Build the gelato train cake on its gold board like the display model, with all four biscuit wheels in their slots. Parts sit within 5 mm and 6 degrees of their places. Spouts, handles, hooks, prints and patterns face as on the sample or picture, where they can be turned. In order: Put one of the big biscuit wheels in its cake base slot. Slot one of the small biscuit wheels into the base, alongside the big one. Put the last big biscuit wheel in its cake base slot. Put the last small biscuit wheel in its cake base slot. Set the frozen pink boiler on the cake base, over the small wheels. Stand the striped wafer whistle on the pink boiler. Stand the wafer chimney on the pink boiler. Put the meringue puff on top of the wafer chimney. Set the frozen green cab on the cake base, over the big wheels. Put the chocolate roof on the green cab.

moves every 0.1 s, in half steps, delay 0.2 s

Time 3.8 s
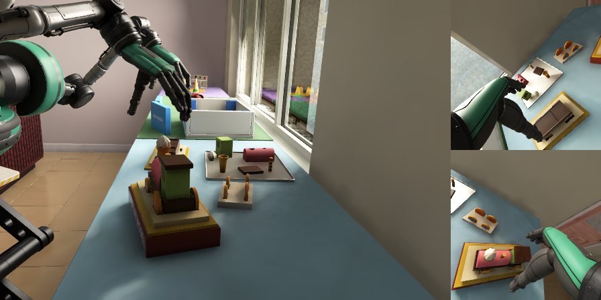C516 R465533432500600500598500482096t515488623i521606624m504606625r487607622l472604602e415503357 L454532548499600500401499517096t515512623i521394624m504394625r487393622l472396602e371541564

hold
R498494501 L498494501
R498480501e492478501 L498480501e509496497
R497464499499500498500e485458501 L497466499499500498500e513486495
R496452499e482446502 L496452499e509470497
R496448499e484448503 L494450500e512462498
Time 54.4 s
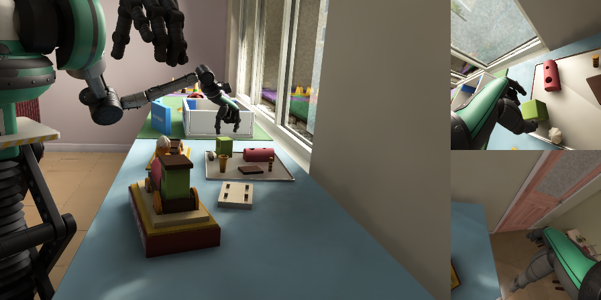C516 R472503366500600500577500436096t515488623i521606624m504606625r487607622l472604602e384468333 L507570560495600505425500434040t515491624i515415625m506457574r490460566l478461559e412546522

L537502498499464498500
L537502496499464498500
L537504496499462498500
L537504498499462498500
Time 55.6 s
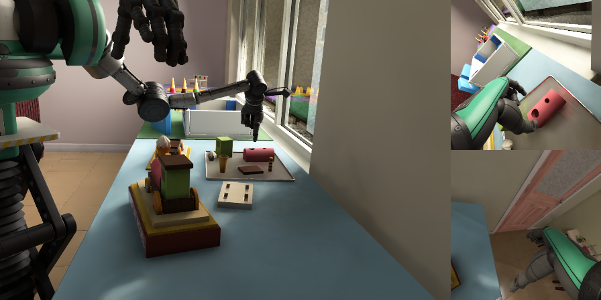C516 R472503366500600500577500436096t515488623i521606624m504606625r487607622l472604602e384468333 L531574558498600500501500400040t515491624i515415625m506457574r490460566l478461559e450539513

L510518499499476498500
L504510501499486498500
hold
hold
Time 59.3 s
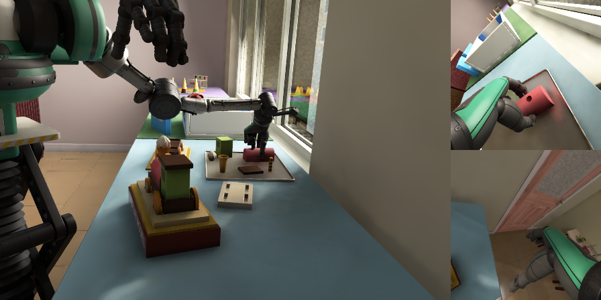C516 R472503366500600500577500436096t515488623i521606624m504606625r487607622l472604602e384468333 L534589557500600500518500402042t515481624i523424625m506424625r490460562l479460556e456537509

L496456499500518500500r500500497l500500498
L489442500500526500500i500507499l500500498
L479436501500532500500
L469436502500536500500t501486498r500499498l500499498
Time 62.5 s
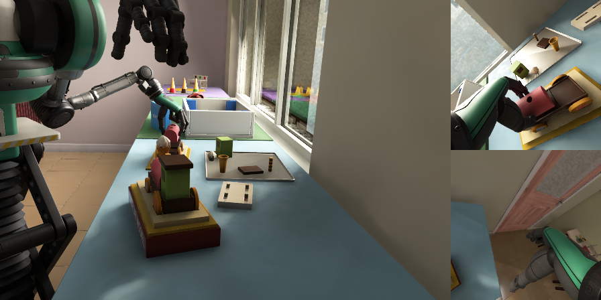C516 R472502366500600500577500436096t515488623i521606624m504606625r487607622l472604602e384468333 L455574562499600500400499497042t515481624i524424625m506424625r489457556l478458551e375547507

L500504500498500501500
L497514499e510510492
L497520499e516518486
L500522500e516518486
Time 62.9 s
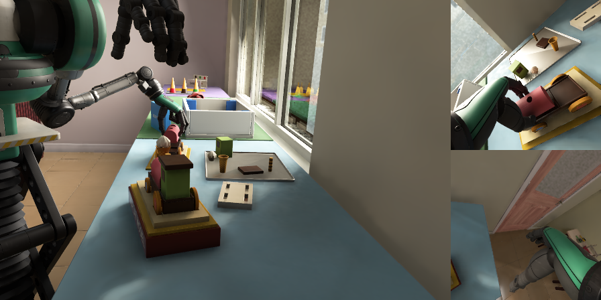C516 R472502366500600500577500436096t515488623i521606624m504606625r487607622l472604602e384468333 L455575562499600499400499497042t515481624i524424625m506424625r489457556l478458551e376547506

L500516500e513512489
L500506500
hold
Lt502486497
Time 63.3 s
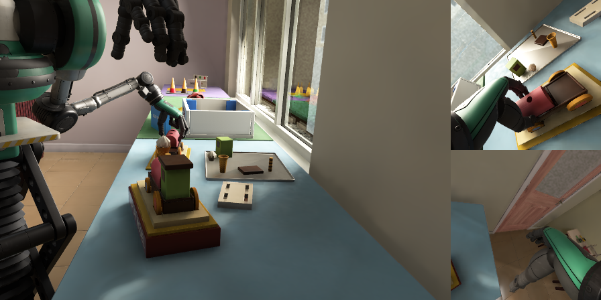C516 R472502366500600500577500436096t515488623i521606624m504606625r487607622l472604602e384468333 L455579562499600499400499497042t515481624i524424625m506424625r489457556l478458551e379550504

hold
Lt501493499i500503500m500504499
Lt499500500i500501500m500500501e508506497
Lt499501500i500499500m500499500
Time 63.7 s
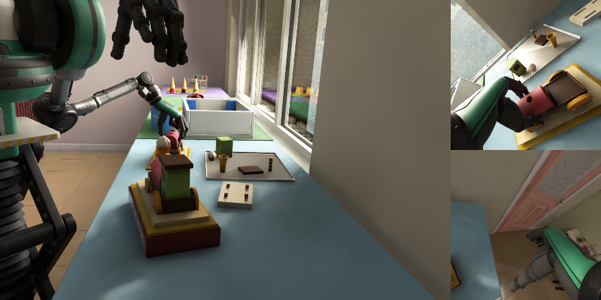C516 R472503366500600500577500436096t515488623i521606624m504606625r487607622l472604602e384468333 L455579562499600499400498497043t516482624i524424625m506424625r489457556l478458551e379550504

L500498500500502500500t499501500i500498500m500498500
Lt500501500i500497500m500497500
Lt500502500i500497500m500497500
Lt500508500i500493500m500494500r500502504l500501503
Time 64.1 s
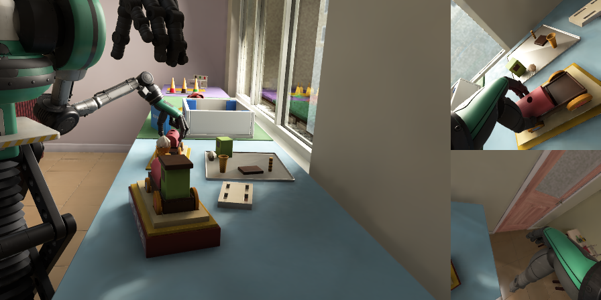C516 R472503366500600500577500436096t515488623i521606624m504606625r487607622l472604602e384468333 L455579562499600499400499498048t515484624i524422625m506422626r489457556l478458551e380551504

Lt500507500i500495500r500501503
L500490500t500504500r500502507l501502506e510506499
L500474500t500501500r500500504l501501503e513508502
L505460496r500500504l500500503e510500511
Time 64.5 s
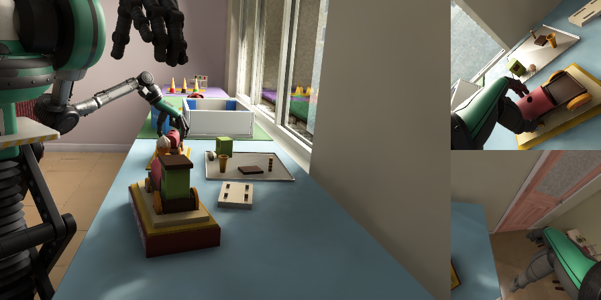C516 R472503366500600500577500436096t515488623i521606624m504606625r487607622l472604602e384468333 L455577562499600499400499498059t515491624i524416625m506416626r490459561l478460555e381551504

L514448493r500500502l500500502e509494520
L539444484500504500500r500500502
L567452472500506500500r500500502
L587464465500506500500l501500501
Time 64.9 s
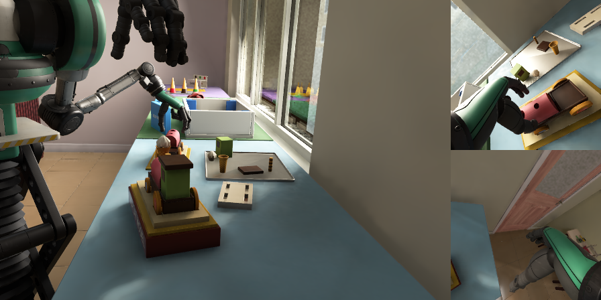C516 R472502366500600500577500436096t515488623i521606624m504606625r487607622l472604602e384468333 L459568560499600499400499499060t515491624i524416625m506416626r490459564l478460558e384551507

L597476462500506500500r500501501l501500501
L598484459500506500500
L598490459499506498500r500501501
L598494459499506498500
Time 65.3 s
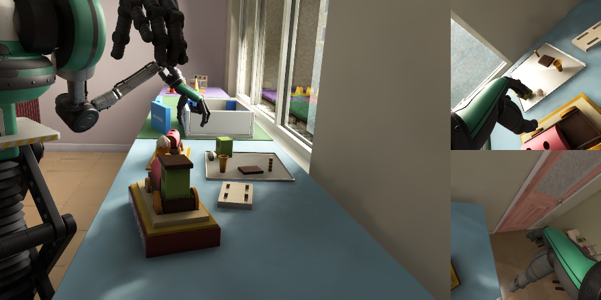C516 R472503366500600500577500436096t515488623i521606624m504606625r487607622l472604602e384468333 L481562551498600499400498505060t515491624i524416625m506416626r490459565l479460559e394550514

L600496459502506499500
L600498459502506499500
L600500459499504498500
L598504459499504498500
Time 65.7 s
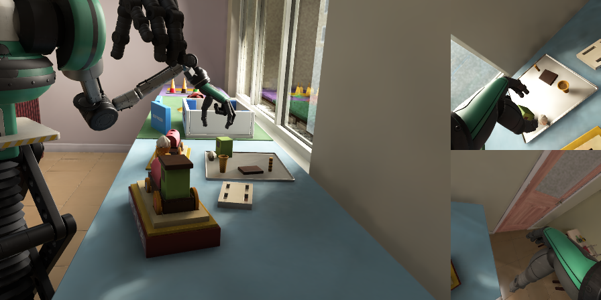C516 R472503366500600500577500436096t515488623i521606624m504606625r487607622l472604602e384468333 L503561542498600499400498509060t515491624i524416625m506416626r490460566l479460559e409549519

L598508459501506497500
L596516460501506497500
L596522460499506498500
L589534463499506498500
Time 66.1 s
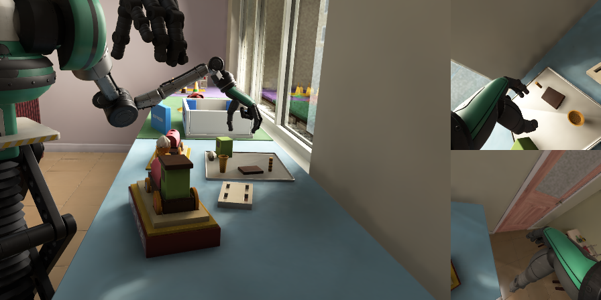C516 R472503366500600500577500436096t515488623i521606624m504606625r487607622l472604602e384468333 L522563534498600500401498513060t515491624i524416625m506416626r490460566l479460559e424546521

L577546467501506497500
L557552476501504497500
L531550487
L513538495499502498500
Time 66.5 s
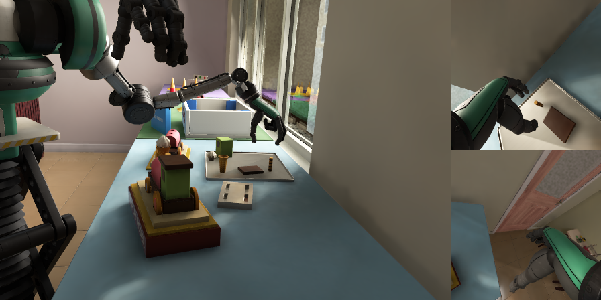C516 R472503366500600500577500436096t515488623i521606624m504606625r487607622l472604602e384468333 L539574526498600500401498517060t515491624i524416625m506416626r490460566l479460559e436543519

L502518499
hold
hold
hold
